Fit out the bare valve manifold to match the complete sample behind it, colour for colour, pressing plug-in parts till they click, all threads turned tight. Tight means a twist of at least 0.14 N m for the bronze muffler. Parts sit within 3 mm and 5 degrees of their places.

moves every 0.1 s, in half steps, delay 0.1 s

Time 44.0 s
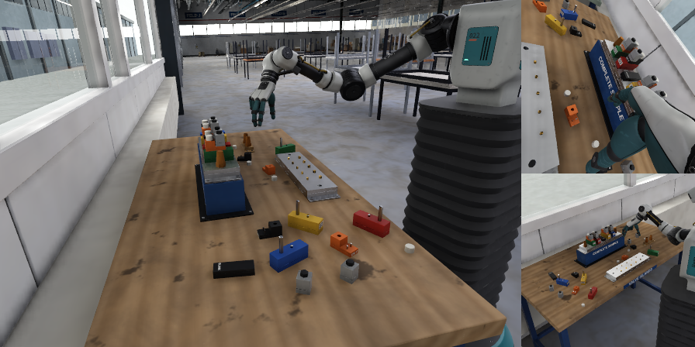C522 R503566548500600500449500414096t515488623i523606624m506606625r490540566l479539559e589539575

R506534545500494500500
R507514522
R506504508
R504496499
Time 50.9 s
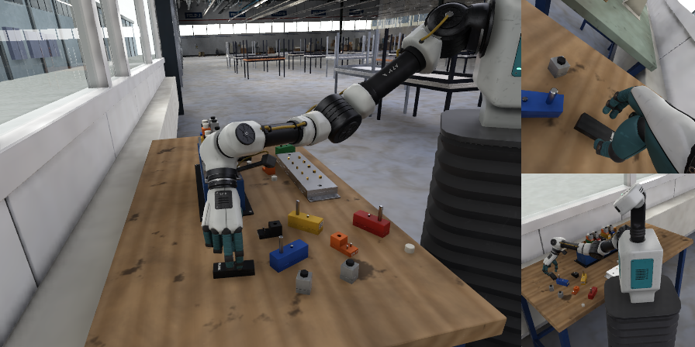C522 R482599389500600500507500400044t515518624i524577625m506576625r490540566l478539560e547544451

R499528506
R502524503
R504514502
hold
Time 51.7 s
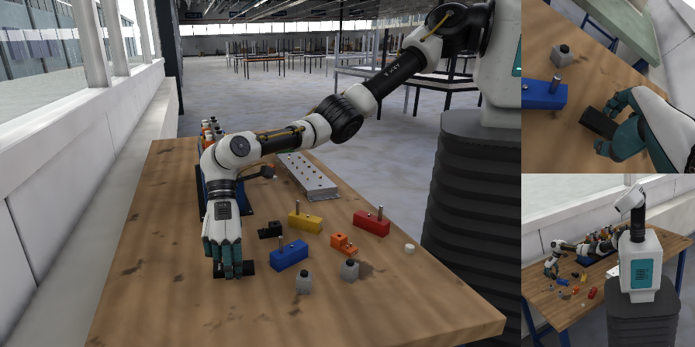C522 R481605389500600500507500400043t515518624i524576625m506576625r490540566l478539560e547543447

Rt500511500i500489500m500489500
Rt501509498i499496499m500497499r500500499l501500499
Rt502526491i498488496m500490495r500500497l501500497
Rt505540481i497481492m499483491
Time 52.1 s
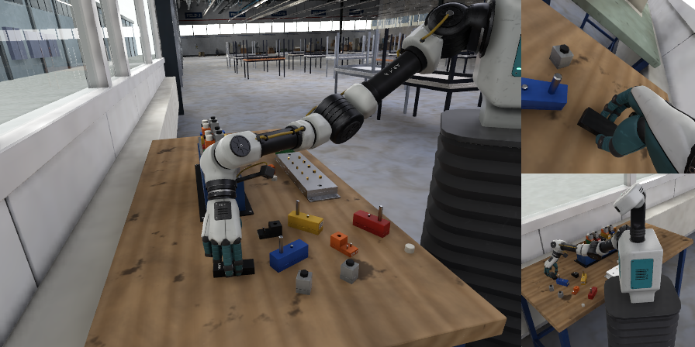C522 R481605389500600500507500400026t515526625i524567626m506567626r490540566l478539560e547543447

R504486502t505540481i498479492m499481491r500500497l501500497
R502470503498502501500t505541479i497476491m499478490r500500497l501500497
R500456510500512503500r500500497
R498450521500524500500t505539481m499479491r500500497l500500498
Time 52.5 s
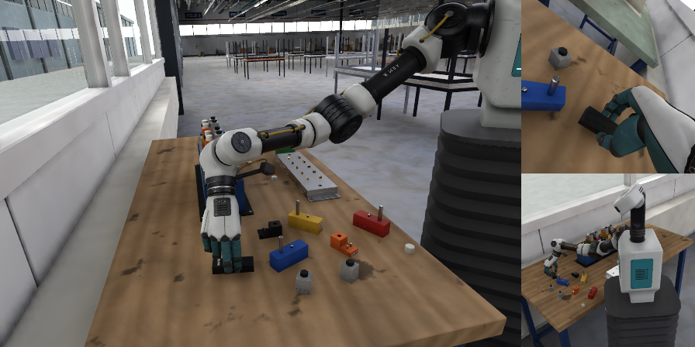C522 R480602390500600500506500400023t515529624i523568625m506567625r490540561l479539555e547543449

R495448534500536500500t504537482i499477492m499480491r500500497l500500498
R493448538500542500500t503536484i499478493m500481492l500501498
R492452540500546500500t503534485i499479493m501483493r500501498l500501498
R494454539500548500500t502533486i498481493
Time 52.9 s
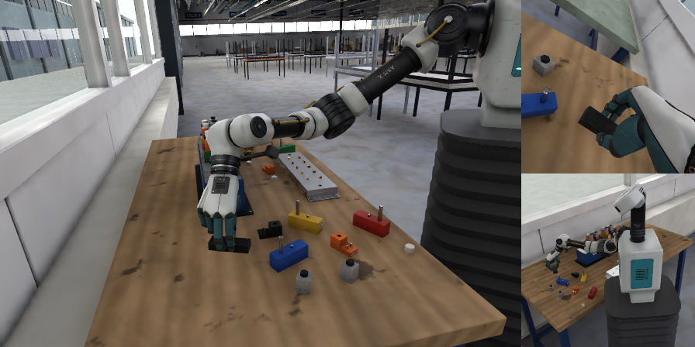C522 R479593396499600501481500402023t516529624i523567626m506567625r491540558l479540553e547545464

R493458538500546500500t502530488i498482494m499484494r499501499l500501499
R495462534500542500500t502529489i498483495m499485494r499501499
R496468528499534498500t503528489i498484495l500501499
R497476520499526498500i498485495m499486494r500501499l500501499
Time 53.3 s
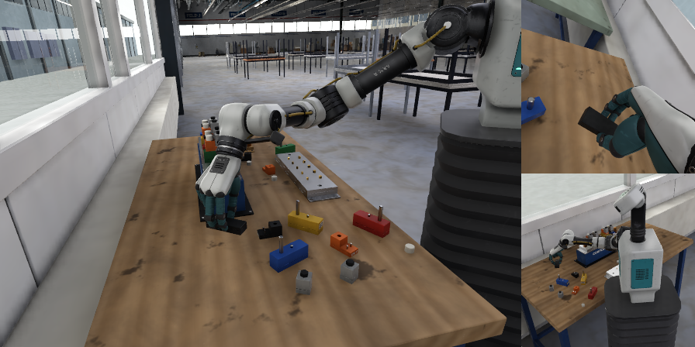C522 R477586403499600501453500412024t515528624i524567625m507567625r490541557l479541552e547541478

R497484512500516500500t502527490r500501499
Rt503529489i498484495m499485494r500502499
Rt503531488i498483495m500484494
Rt503533486i498482494m500484493
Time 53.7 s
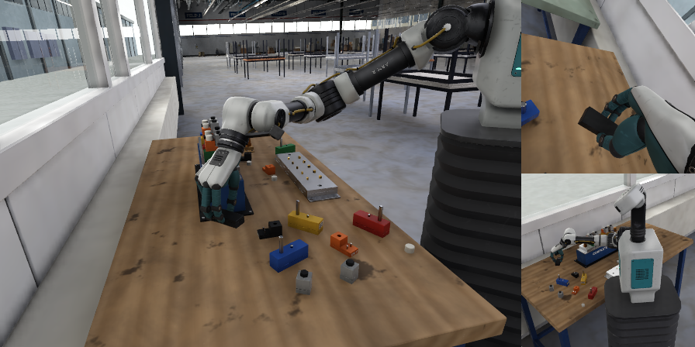C522 R476583405500600500445500417024t515528624i523567625m506567625r490543556l478542551e546538483

hold
Rt503532487
Ri498483494 B496505495
R504496499500502500500 B490513486
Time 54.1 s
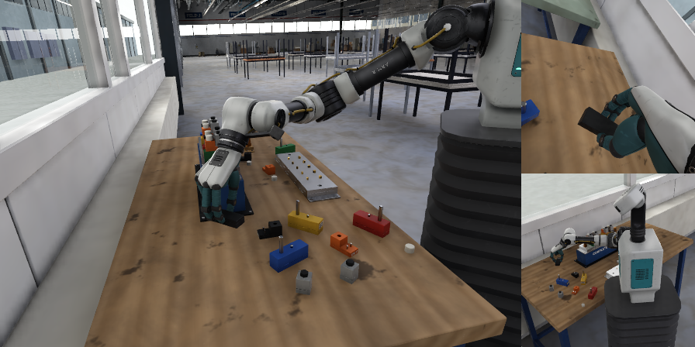C522 R476583406500600500445500417024t514528624i523567625m507567625r490543556l478542551e546538483

B483522476
B476530466
B471537459
B468542454
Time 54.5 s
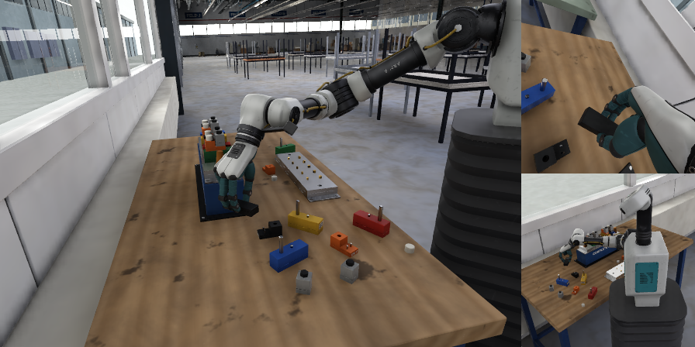C522 R487584422500600501438501422024t514528624i523567625m507567625r490543556l478542551e560538493

B465545450
B465546449
B467544451
Rt505532487 B469541454
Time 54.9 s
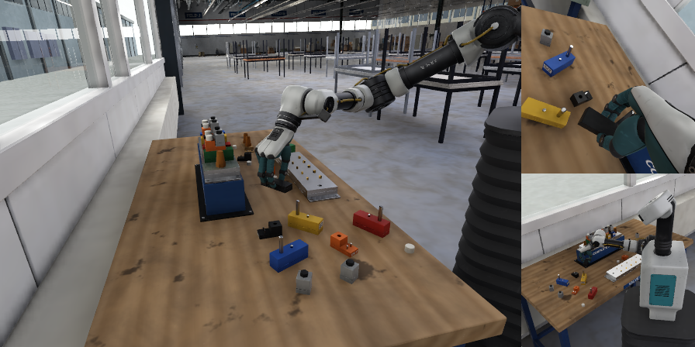C522 R510583450500600500427500432024t514528624i523567625m507567625r490543556l478542551e591538508

B472536460
B477529467
B484520477
B491511487
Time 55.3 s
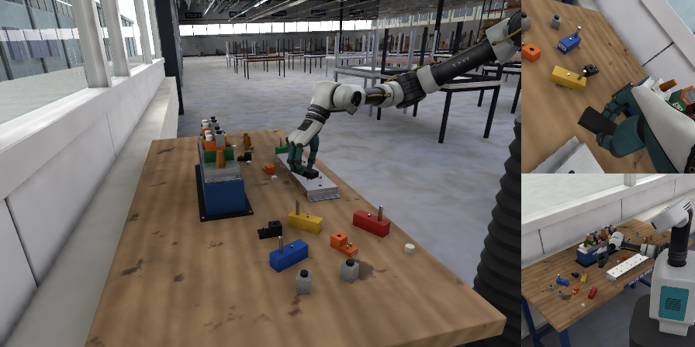C522 R528583467500600500420500440024t516528624i523567625m507567625r490543556l478542551e618538518

R493502498
hold
hold
hold
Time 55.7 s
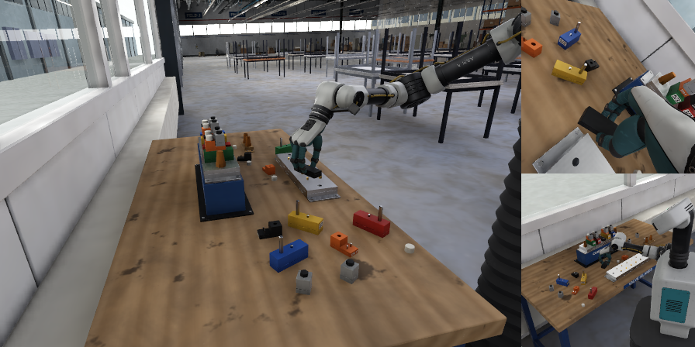C522 R531584471500600500419500442024t516528624i523567625m507567625r490543556l478542551e623539519

hold
Rt503533486
hold
hold
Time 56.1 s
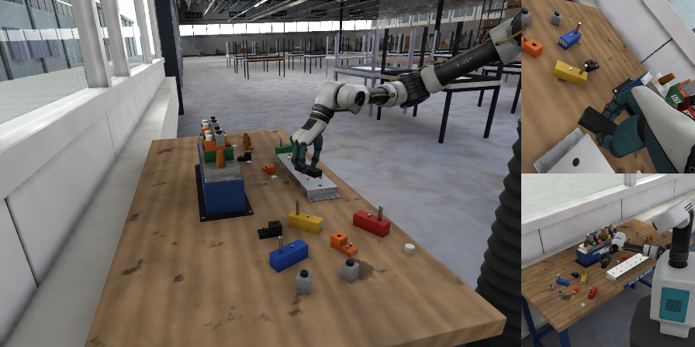C522 R532583470500600501419500441024t516528624i523567625m507567625r490543556l478542551e624538519

hold
hold
hold
R505496506500508500500
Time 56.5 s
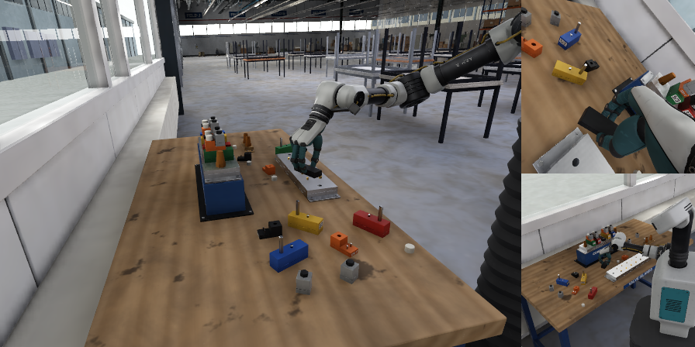C522 R531583470500600500419500441024t516528624i523567625m507567625r490543556l478542551e624538519

R503496515500520500500
R505496526500532500500
R505496534500542500500
R505498544501552502500
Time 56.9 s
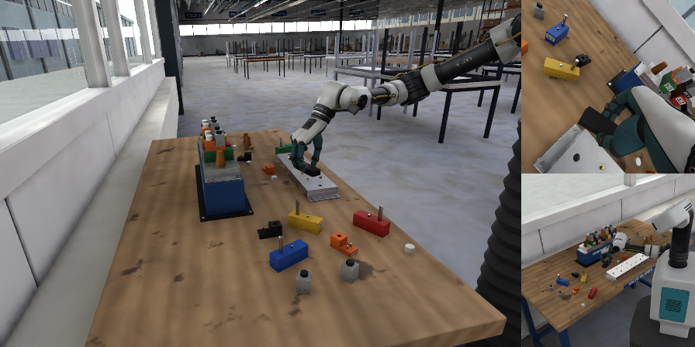C522 R532583474500600500411500455024t516528624i523567625m507567625r490543556l478542551e625537522

R506498548501558502500
R507500550500560500500
R507500550500562500500
R505500551500564500500
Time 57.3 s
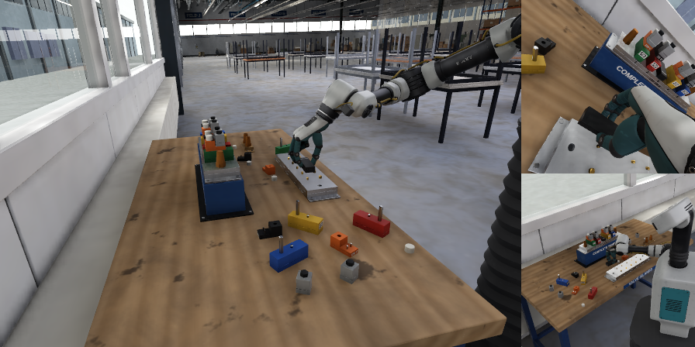C522 R533584484500600500400500492024t515528624i523567625m507567625r490543556l478542551e627534527

R505500551500562500500
R505502551500562500500
R507502550500562500500
R507504550502564499500
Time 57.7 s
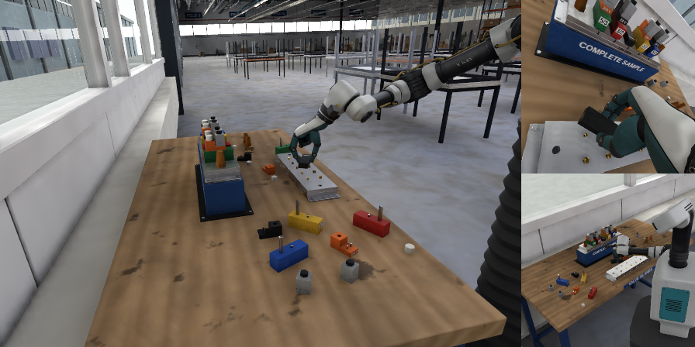C522 R533585493500600500405500530024t515528624i523567625m507567625r490543556l478542551e628536527

R505504551502564499500
R507506550502564499500
R507506550500562500500
R507506550500562500500
